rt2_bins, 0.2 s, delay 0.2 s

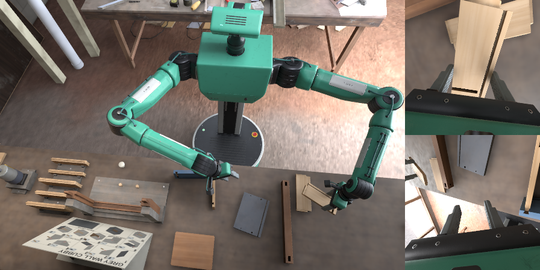R 539 35 202, -9 56 -82, 12 -81 -57, 45. L 563 485 79, 5 -22 -97, -90 41 -14, 69. Base. Camera 899 13 1269, -46 -11 -88, -13 99 -5

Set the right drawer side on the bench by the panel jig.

0 127 145 126 142 129 129 151 133 84 137 115 114 97 117 128 128 128
